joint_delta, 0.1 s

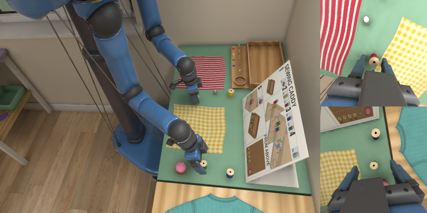R joints 41 -7 114 13 -92 -39, 389 -418 80, 34 0 -94, 0 -100 0, 94. L joints -54 1 100 -8 -97 65, 326 -69 38, 15 3 -99, 21 -98 0, 48. Torso joints 693. Base. Camera 434 -853 1026, -22 57 -79, 97 17 -15

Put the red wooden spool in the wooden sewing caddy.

L500500499500500500473 B500500500
